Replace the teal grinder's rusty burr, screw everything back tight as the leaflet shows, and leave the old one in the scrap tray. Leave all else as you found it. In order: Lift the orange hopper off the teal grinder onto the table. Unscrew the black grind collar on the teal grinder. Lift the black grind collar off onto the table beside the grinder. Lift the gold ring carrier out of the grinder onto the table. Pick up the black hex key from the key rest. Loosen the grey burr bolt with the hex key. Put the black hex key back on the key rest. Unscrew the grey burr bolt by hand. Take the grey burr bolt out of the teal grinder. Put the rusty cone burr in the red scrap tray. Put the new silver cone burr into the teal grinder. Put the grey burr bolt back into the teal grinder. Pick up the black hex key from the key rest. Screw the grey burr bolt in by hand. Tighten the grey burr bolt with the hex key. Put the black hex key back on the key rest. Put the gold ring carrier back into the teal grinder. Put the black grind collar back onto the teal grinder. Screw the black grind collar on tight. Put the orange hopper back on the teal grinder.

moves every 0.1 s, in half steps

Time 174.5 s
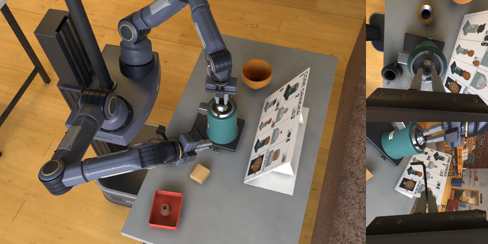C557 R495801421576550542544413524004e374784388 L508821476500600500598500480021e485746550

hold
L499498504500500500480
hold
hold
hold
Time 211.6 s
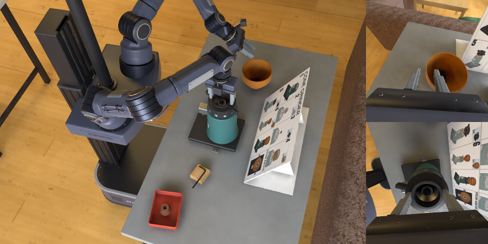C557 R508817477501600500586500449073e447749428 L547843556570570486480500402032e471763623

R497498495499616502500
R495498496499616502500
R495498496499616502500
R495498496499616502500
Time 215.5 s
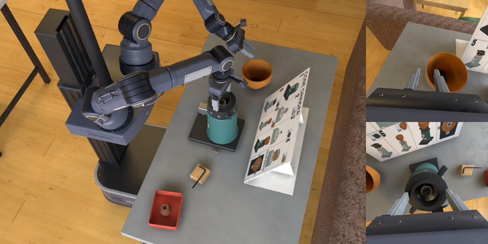C557 R508817476500600499459499409088e443740437 L547843556570570486480500402032e471763623

R497498500500384500500
R497500500502384501500
R497500500502386501500
R497500497500386500500
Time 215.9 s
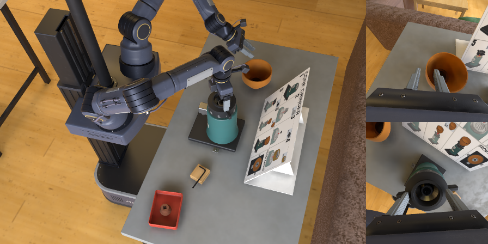C557 R508817476500600500539500408088e445744432 L547843556570570486480500402032e471763623

R497498497501386498500
R497498500500384500500
R498500499500386500500
R498500499500384500500
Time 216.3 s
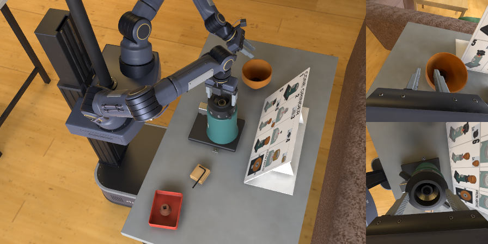C557 R508817476500600500594500465088e447749428 L547843556570570486480500402032e471763623

R498500499500386500500
R497498500500386500500
R497498500500384500500
R497498497500386500500
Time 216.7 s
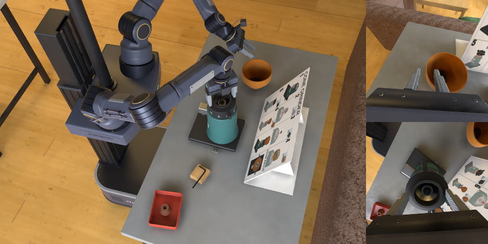C557 R508817476500600500589500545088e449754425 L547843556570570486480500402032e471763623

R496500499500386500500
R497500500500386500500
R497500500500384500500
R498500499500386500500
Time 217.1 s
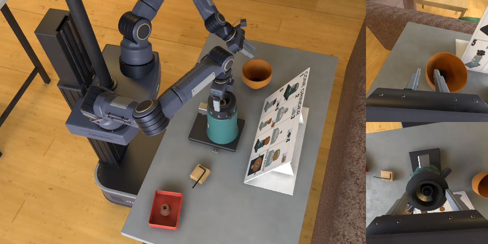C557 R508817476500600500529500596088e451759422 L547843556570570486480500402032e471763623

R498500499500394500500
R498500499500432500500
R497500500500472500500
hold
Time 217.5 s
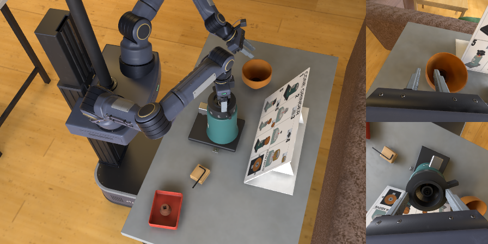C557 R508817476500600501489499599088e452762421 L547843556570570486480500402032e471763623

R496498499500500500460
R498498499500500500460
R498498499500500500460
hold
hold
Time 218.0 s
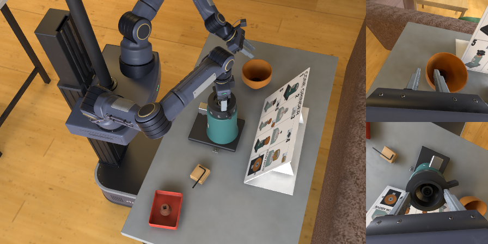C557 R508817476500600500489500599080e452762421 L547843556570570486480500402032e471763623

R497498497500500500460
R497498497500508500490e503506500
R497498497500546500490e500498503
R497498497500588500490
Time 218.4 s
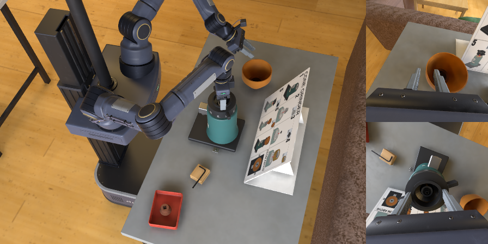C557 R508817477500600501501499600073e452762421 L547843556570570486480500402032e471763623

R497500497500608500500
R497500497500614500500
R497500497500616500500
R497500497500618500500
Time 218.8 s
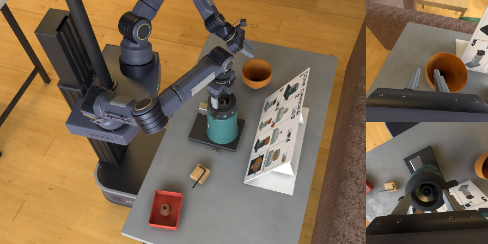C557 R508817477500600501572499570072e450757423 L547843556570570486480500402032e471763623

R497500497499614502500
R497500497499614502500
R497500497499614502500
R497500497499616502500
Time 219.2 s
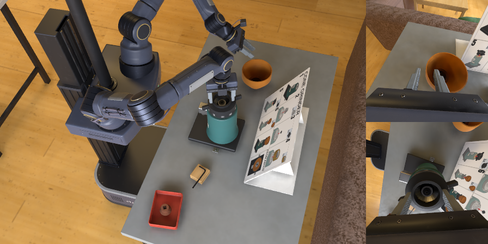C557 R508817477501600500600499495072e448751427 L547843556570570486480500402032e471763623

R497500497499612502500
R497500497500614500500
R497500497500614500500
R497500497500612500500
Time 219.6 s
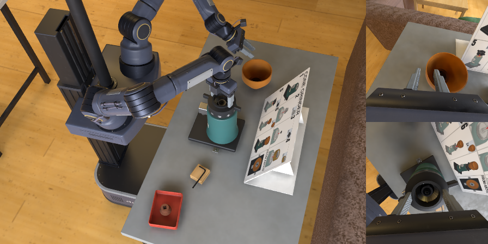C557 R508817477501600500565499424072e446746430 L547843556570570486480500402032e471763623

R497500497500614500500
R497500497500612500500
R497500497500616500500
R497500497500616500500
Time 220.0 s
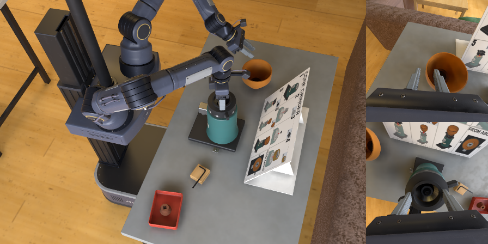C557 R508817477500600499489499401072e444742435 L547843556570570486480500402032e471763623

R497500497500614500500
R497500497500616500500
R497500497500616500500
R497500497500612500500
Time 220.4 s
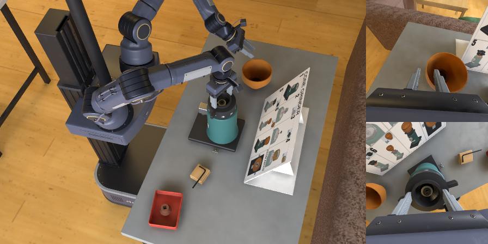C557 R508817477500600500420499440072e442738440 L547843556570570486480500402032e471763623

R497500497500614500500
R497500497500614500500
R497500497500616500500
R497500497500614500500
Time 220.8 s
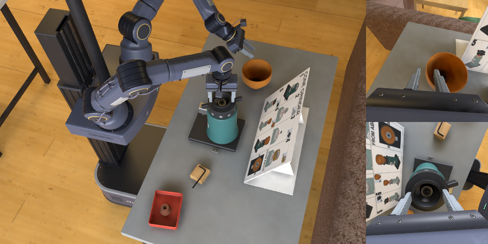C557 R508818477500600500401499517072e441735444 L547843556570570486480500402032e471763623

R497500497500614500500
R497498497500608500500
R497498497500570500500
hold
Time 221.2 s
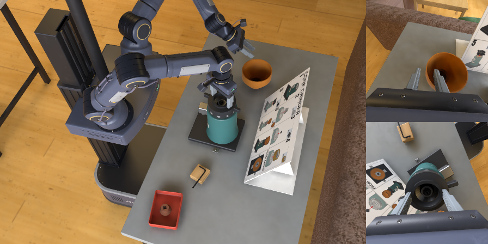C557 R508818477500600501433499574072e439732448 L547843556570570486480500402032e471763623

hold
hold
R497498497500500500516
hold
hold
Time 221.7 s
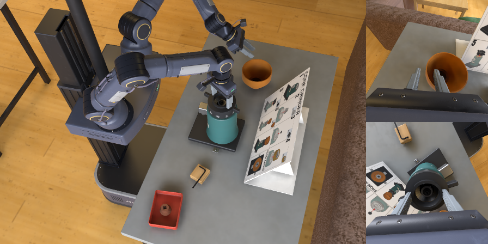C557 R508818477500600501437499578072e439732449 L547843556570570486480500402032e471763623

hold
R497498500500498500500
hold
R497500500500474500500
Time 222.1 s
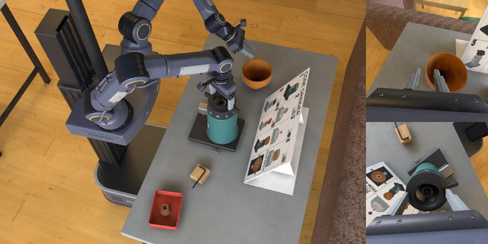C557 R508817476500600500437499578088e439732449 L547843556570570486480500402032e471763623

R498498499500432500500
R497498497500398500500
R497496497500388500500
R497498497500384500500
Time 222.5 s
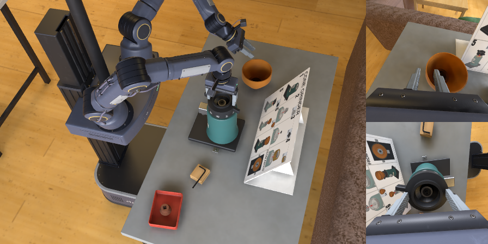C557 R508817476499600500407499537088e440734445 L547843556570570486480500402032e471763623

R498498499500384500500
R497498500500386500500
R497498500501386498500
R498500499501388498500
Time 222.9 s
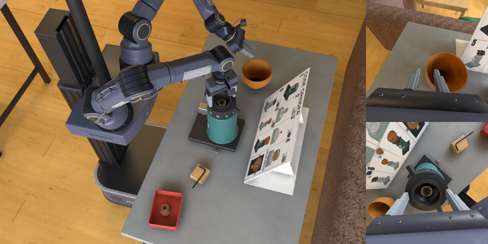C557 R508817477500600500414500449088e442738440 L547843556570570486480500402032e471763623

R497500497500384500500
R497498497500388500500
R498498499500386500500
R498500499500384500500
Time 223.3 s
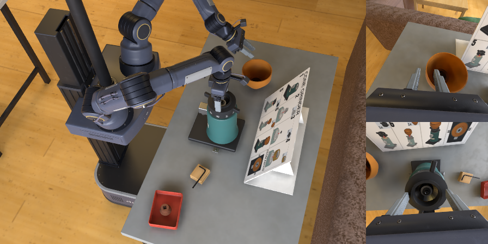C557 R508817476500600500479499402088e444741435 L547843556570570486480500402032e471763623

R497500500500388500500
R496500499500386500500
R498498499500386500500
R498498499500386500500
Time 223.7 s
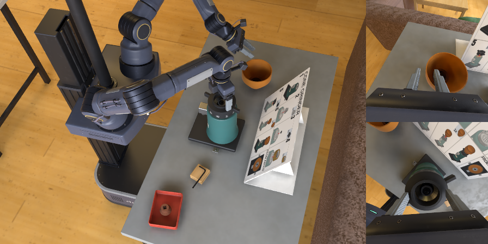C557 R508817476500600499556499417088e445745431 L547843556570570486480500402032e471763623

R497500500502386501500
R497500500502386501500
R498498499500388500500
R498498499501386498500
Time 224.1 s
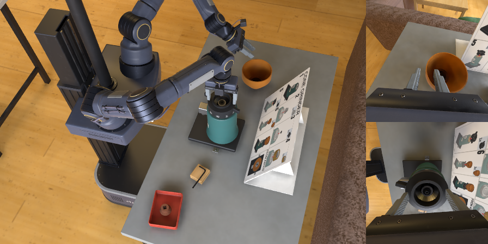C557 R508817476500600500599500483088e448750427 L547843556570570486480500402032e471763623

R496500499500384500500
R496500499500384500500e515534482
R497498500500384500500
R498500499500388500500
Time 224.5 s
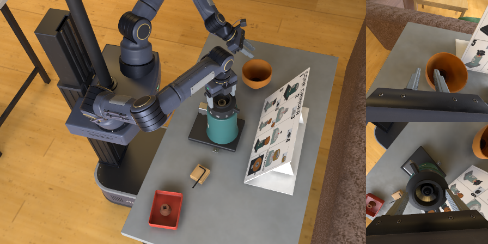C557 R508817476500600500585500552088e450756424 L547843556570570486480500402032e471763623

R498500499500384500500
R496500499500384500500
R497500500500386500500
R498500499500410500500
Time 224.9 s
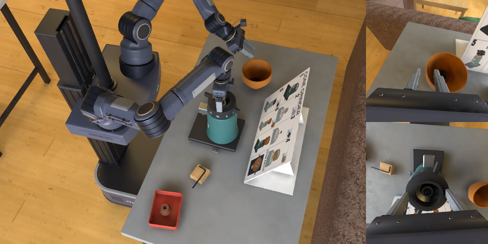C557 R508817476500600500511500599088e452762421 L547843556570570486480500402032e471763623

R498500499500452500500
hold
hold
R497500500500500500460
R497500500500500500460
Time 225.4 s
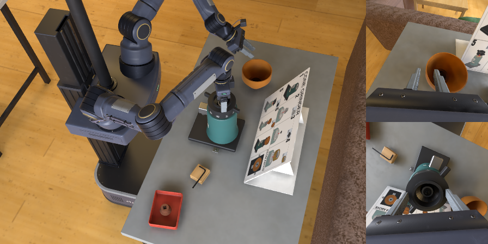C557 R508818476500600500489500599088e452763421 L547843556570570486480500402032e471763623

R497498500500500500460
hold
R498498499
R497500497500500500460
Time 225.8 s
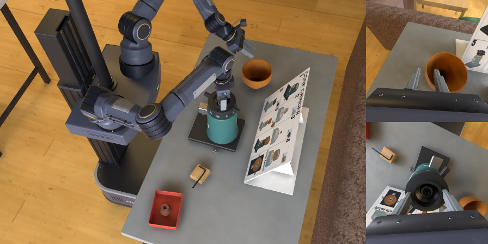C557 R508818477500600500489500599074e452763421 L547843556570570486480500402032e471763623

R497500497500500500490
R497500497500500500490
R497500497500524500490
R497500497500564500500
R497500497500594500500
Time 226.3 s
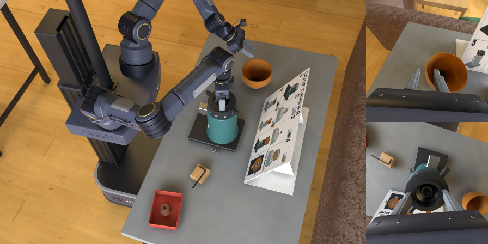C557 R508818477500600501509500600073e452762422 L547843556570570486480500402032e471763623

R497500497500606500500
R498500496500608500500
R498500496500608500500e494482510
R498500496500608500500
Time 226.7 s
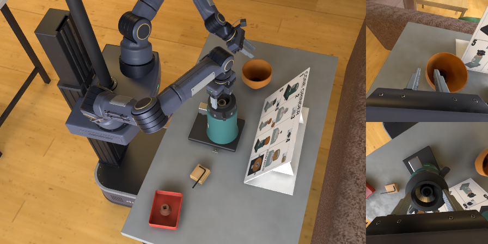C557 R508818477500600501574500567073e450757423 L547843556570570486480500402032e471763623

R498500496500610500500
R498500496500608500500
R498500496500608500500
R498500496499610502500
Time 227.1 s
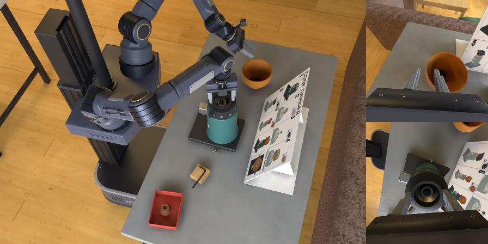C557 R508818477500600501600500496073e448752426 L547843556570570486480500402032e471763623

R497500495499608502500
R497500495499606502500
R495500496499606502500
R495500496499610502500
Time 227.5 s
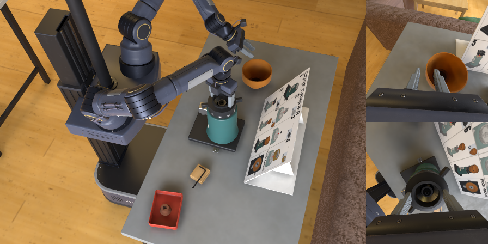C557 R508818477501600500570500429073e446747430 L547843556570570486480500402032e471763623

R495500496499610502500
R495500496500610500500
R495500496500610500500
R495500496500610500500
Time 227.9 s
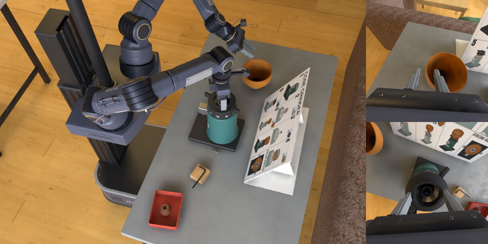C557 R508818477501600500500500400073e444743434 L547843556570570486480500402032e471763623

R495500496500608500500
R495500496502608501500
R495500496502608501500
R496500499500592500500
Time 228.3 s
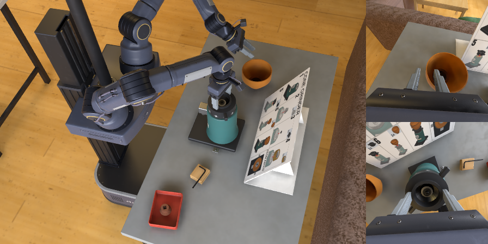C557 R508818476500600500431500427073e443739438 L547843556570570486480500402032e471763623

R496500499500566500500
R496500499500546500500
R496500499500538500500
R496500499500538500500
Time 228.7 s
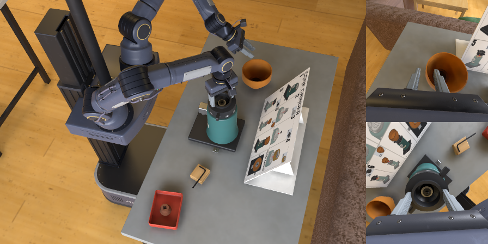C557 R508818476500600500411500455073e442737440 L547843556570570486480500402032e471763623

R496500499500536500500
R497500497500532500500
hold
R497498497
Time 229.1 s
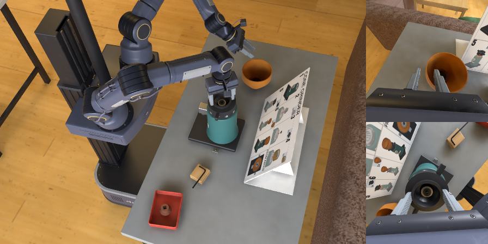C557 R508818476500600500404500474072e442737441 L547843556570570486480500402032e471763623

hold
hold
L503508497
L509518495
L518530494
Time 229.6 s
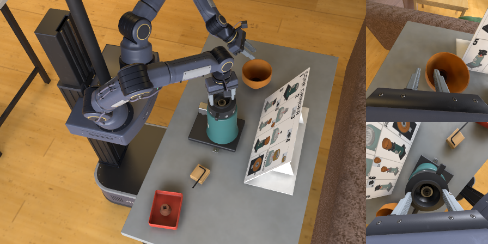C557 R508818476500600500404500474072e442737441 L549846556570570486480500402032e472765623

R497498497500506500522 L524536494
L524536494
L519532495
L517528496
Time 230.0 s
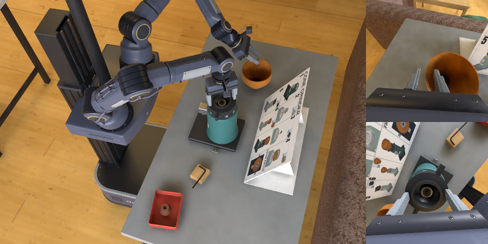C557 R508818476500600500403500475093e442737441 L554853555570570486480500402032e478773622

L515528494
R497500500 L511518496
L507510498
hold
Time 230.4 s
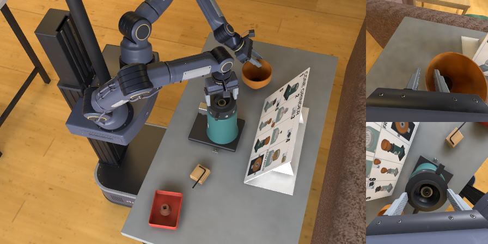C557 R508818476500600500403500476094e441736441 L556857554570570486480500402032e480777621

hold
hold
L497498500501500498468
hold
hold
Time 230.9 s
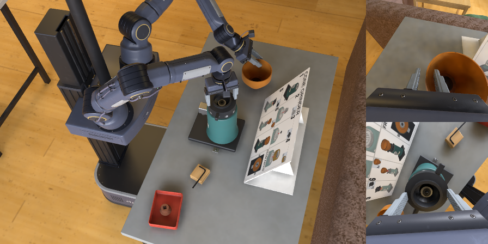C557 R508818476500600500403500476094e442737441 L556857554570570486480500402032e480778621

hold
hold
hold
hold
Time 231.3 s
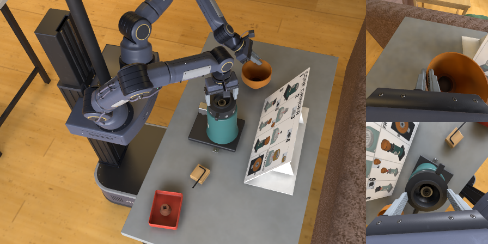C557 R508818476500600500403500476094e442737441 L556857554570570486480500402006e480778621

hold
R498492499 L497494497
R498480499 L497486497
R497460497 L498470499
R495438496 L498454499
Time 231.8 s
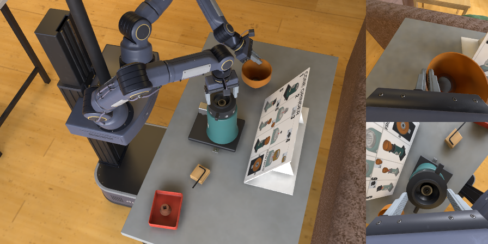C557 R508814476500600500403500476094e441736442 L556855554570570486480500402006e480775621

R495436478497500495500 L497436495499502502500e484448492
R496454445492500485500 L492420488499504502500e476436488
R495478412488500477500 L488408480500510500500
R494494391485500472500 L485396472501514498500
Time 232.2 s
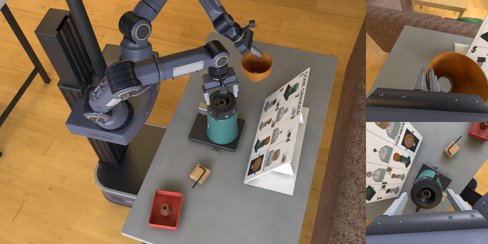C557 R508805467509599495403507476094e432731439 L555840552569570484477500403006e475762619

R494500383483500470500 L484394469500516500500
R493502377482500469500 L484392466500516500500e455430478
R493500380482500469500 L484398466500516500500e459448487
R493500380481500466500 L481402466500516500500e464460490
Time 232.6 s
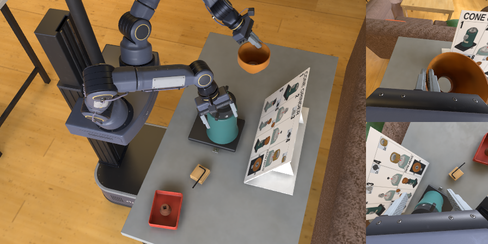C557 R507805442530594482407525474094e417726434 L552819546567571476466501406006e465747614

R495502381481500466500 L480408462497516500500
R495508381482500469500 L476414454497516500500
R496516387482500469500 L472426446500516500500
R495526394482500469500 L469438440500516500500
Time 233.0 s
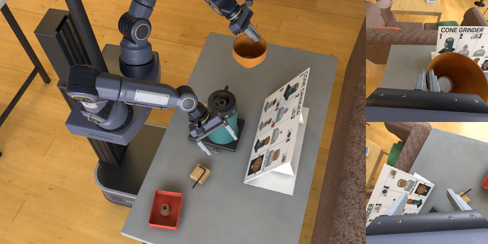C557 R506807421547584472413539470094e406725433 L548803538564570469457500410006e460742613

R493528411485500474500 L466448432500516500500
R495524441490500481500 L462458427498516499500
R496514468 L459468419498516499500
R497506487498500496500 L454478412500516500500e530502473
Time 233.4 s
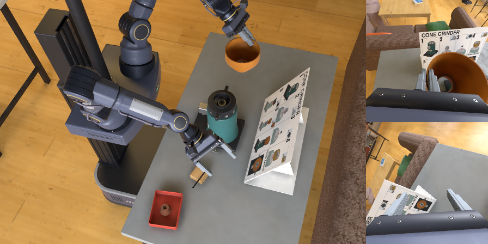C557 R505812404561572465421550465094e406725432 L540792521560570461445501416006e462739608

R498498496 L450486406499516502500
L449490402499518502500
L449492402499516502500
L448494400498516499500
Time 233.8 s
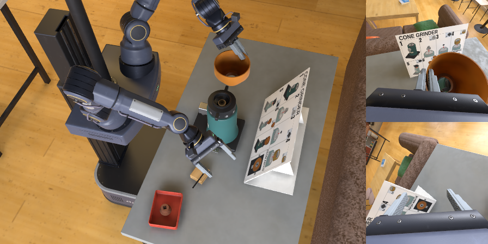C557 R505812404561571465421551465094e406725432 L530790502554571455436500423006e469740601

L452498408498516499500
L458506423500514500500
L470514449499510502500
L484522476
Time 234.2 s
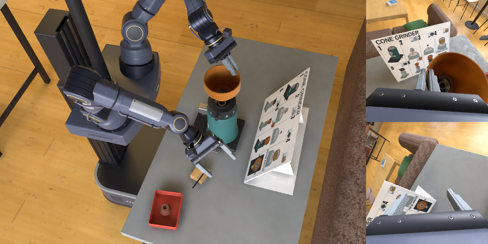C557 R505812404561571465421551465094e406725432 L522792486550570450429500430006e476740591

L494520495
hold
hold
L497498503
hold
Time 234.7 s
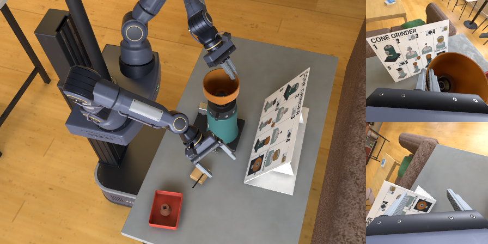C557 R505812404561571465421551465094e406725432 L521795485550570449429500430006e477741590

hold
L499498502
R499498504 L499500504
Le506506502
L499498504
hold
